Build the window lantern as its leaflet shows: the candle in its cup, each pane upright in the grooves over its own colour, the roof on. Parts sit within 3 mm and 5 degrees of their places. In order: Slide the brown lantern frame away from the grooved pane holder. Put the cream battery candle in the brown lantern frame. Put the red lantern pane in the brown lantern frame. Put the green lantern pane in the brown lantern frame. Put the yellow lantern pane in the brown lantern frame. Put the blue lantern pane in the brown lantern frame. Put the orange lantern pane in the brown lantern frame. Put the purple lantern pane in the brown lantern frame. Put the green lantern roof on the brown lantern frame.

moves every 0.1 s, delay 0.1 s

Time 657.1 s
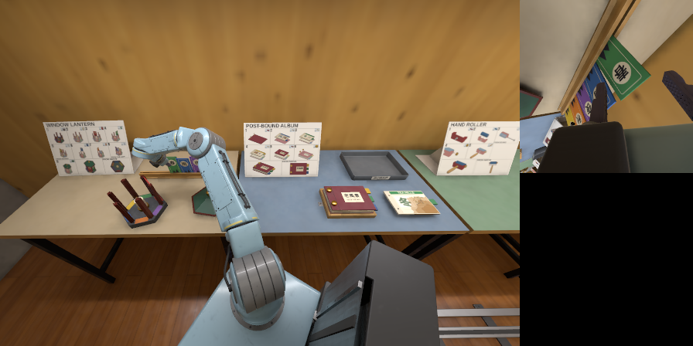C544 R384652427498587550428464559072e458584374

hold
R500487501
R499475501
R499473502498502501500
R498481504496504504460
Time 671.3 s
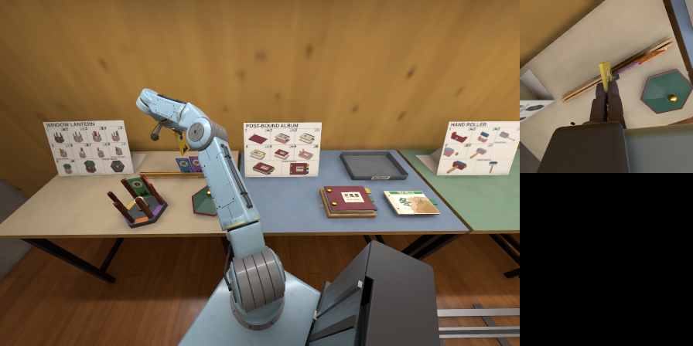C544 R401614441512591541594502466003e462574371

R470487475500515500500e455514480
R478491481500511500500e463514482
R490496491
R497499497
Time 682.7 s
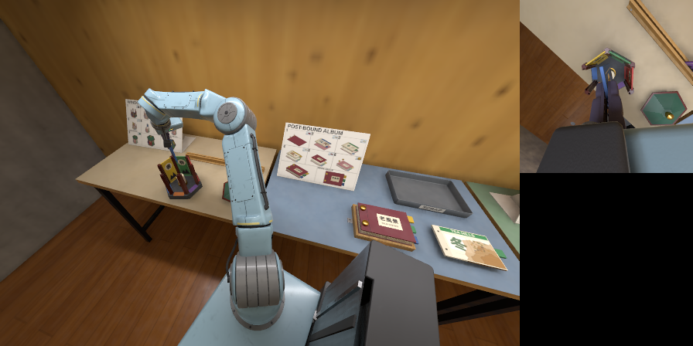C544 R395609420473590534578500562003e485559369

R467501471500510500500
R476506479500507500500
R486511489
R495509496499501500500
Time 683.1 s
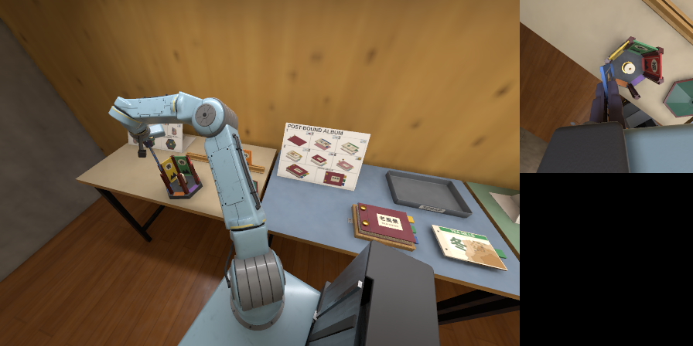C544 R383611409478590537586500552003e472557365

hold
hold
R500500500
hold
R500502501
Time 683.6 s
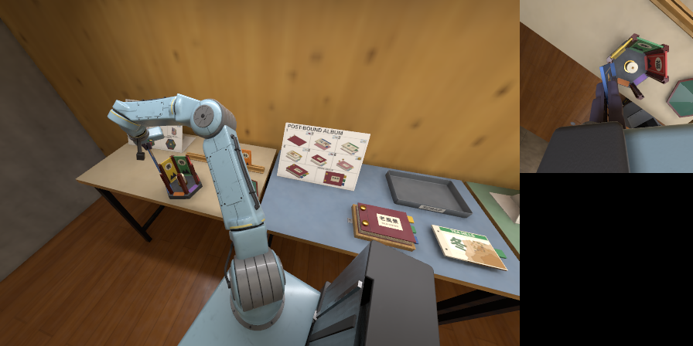C544 R382613409478590537586500551003e471558365

R501505501
R501506501
R500506501
R500506500
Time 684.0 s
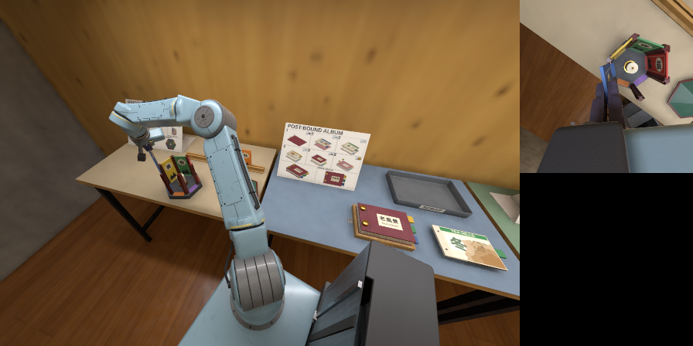C544 R382614409478590537586500551003e471559365

R500506500
R500504500
hold
hold
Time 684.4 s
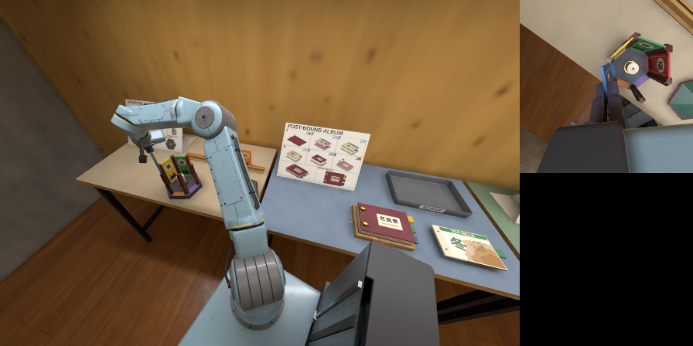C544 R382617409478590537586500551003e471560366

hold
R500511500
R500525500
R500538500
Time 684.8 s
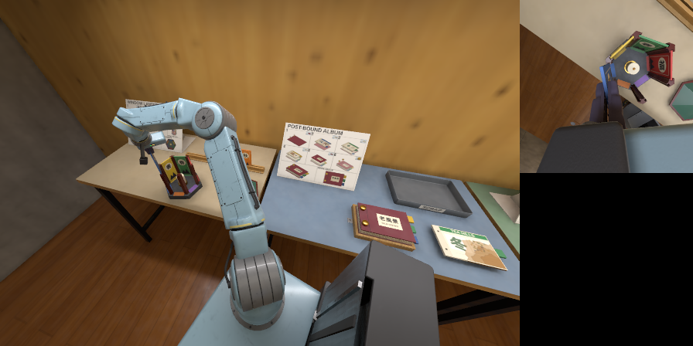C544 R382620409478590537586500551003e471560366

R500544500
R500546500
R500545500
R500536500
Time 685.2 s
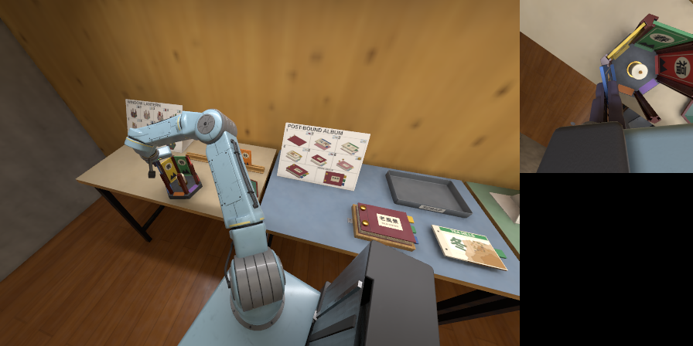C544 R382636409478590537586500551003e470568371

R500524500
R500514500
R500506500500500500512
hold
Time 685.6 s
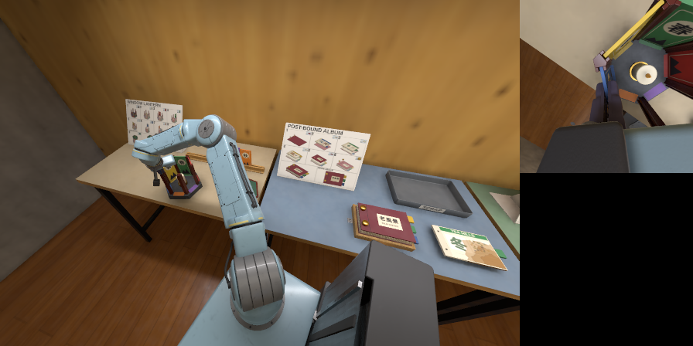C544 R382648409478590537586500551003e468574374

hold
hold
R500500500
R498500499
R495497497
